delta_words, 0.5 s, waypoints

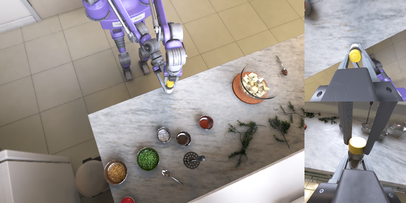R 93 962 410, 40 50 -77, -89 0 -46, 42. L 93 897 412, 0 100 0, -100 0 2, 38. Camera 1008, 0 95 33, 100 0 0

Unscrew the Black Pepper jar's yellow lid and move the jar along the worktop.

R left 1 tipaway 0 close 10 L right 1 ccw 63 close 10
